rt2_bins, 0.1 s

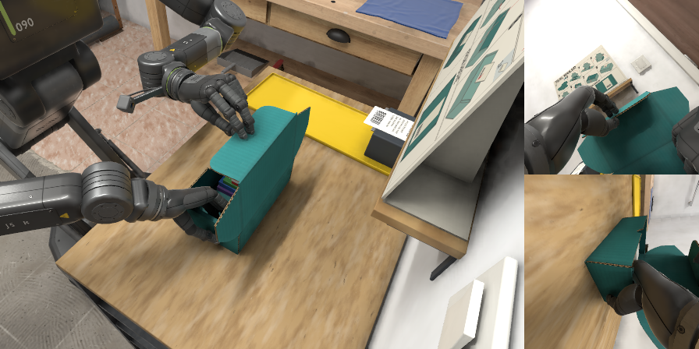R 578 -120 27, 68 -2 -74, -4 100 -7, 4, tips 11 39 122, 19 59 124, 4 59 123, -12 58 122, -28 60 109. L 556 -10 196, 86 -11 -49, -49 6 -87, 7, tips 15 -41 124, 24 -63 127, 7 -64 128, -10 -40 58, -22 -40 53. Base. Camera 788 -374 611, -28 57 -77, 86 51 7

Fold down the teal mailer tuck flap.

0 128 128 128 128 128 128 254 128 128 128 128 128 128 128 128 128 128 128 128 128 128 128 127 128 126 128 128 128 239 128 133 128 128 125 128 128 126 128 128 128 128 128 128 129 128 128 128
